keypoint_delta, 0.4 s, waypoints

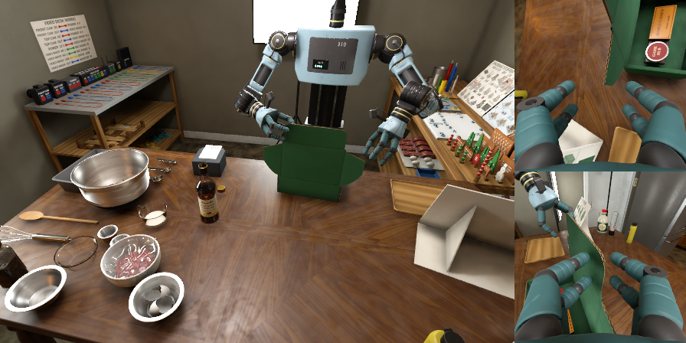R 101 425 855, 68 24 -69, -69 -10 -71, 26, tips 19 -21 131, 19 21 131, -19 21 131, -19 -21 131. L 375 474 775, -48 84 -27, 9 35 93, 65, tips 19 40 131, 19 -41 131, -19 -40 131, -19 40 131. Base. Camera 1581, -1 56 83, 100 1 0

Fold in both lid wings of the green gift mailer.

R500500500497499497504500505t500504500i500495500m500495500r500504500 L499500500500494484502503512t500488500i500512500m500512500r500488500 B500500500
